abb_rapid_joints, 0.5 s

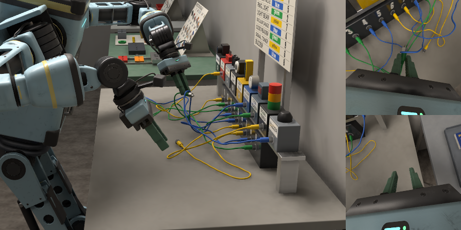R joints 125 115 -107 129 -104 64 15, 344 -519 192, 56 0 -83, 1 -100 1, 33. L joints 103 37 -99 118 -117 55 42, 460 44 147, 36 -41 -84, -75 -66 1, 12. Torso joints 487. Base. Camera 276 -1615 649, 8 94 -33, 100 -8 0
T_ROB_R: MoveAbsJ [125.2,114.9,-106.5,128.5,-104.4,64.3,15.3], vmax, fine, tool0;
T_ROB_R: g_MoveTo 32.8;
T_ROB_L: MoveAbsJ [103.2,36.7,-98.7,118.2,-116.7,55.2,41.6], vmax, fine, tool0;
T_ROB_L: g_MoveTo 12.5;
Set_torso [487.1];
Set_base [0.0,0.0,0.0];

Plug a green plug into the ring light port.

T_ROB_R: MoveAbsJ [125.3,114.9,-106.4,128.6,-104.4,64.4,15.4], vmax, fine, tool0;
T_ROB_L: MoveAbsJ [102.6,31.0,-95.7,108.4,-125.4,76.2,80.8], vmax, fine, tool0;
T_ROB_L: g_MoveTo 0.0;
Set_base [0.2,-0.1,0.0];
